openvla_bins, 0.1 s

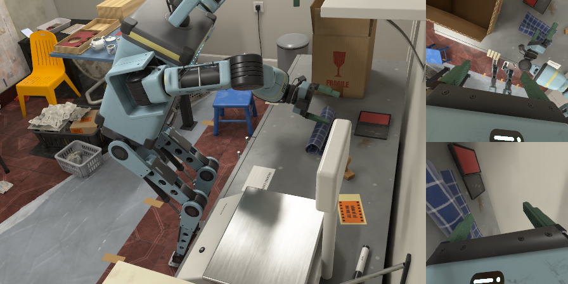R 406 -117 1447, 90 36 -25, 11 -73 -68, 108. L 298 -509 1471, 12 80 59, -24 60 -76, 110. Base. Camera 921, -12 -80 -59

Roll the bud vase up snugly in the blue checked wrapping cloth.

139 131 124 128 128 128 255 128 128 128 128 128 128 255 128 128 128
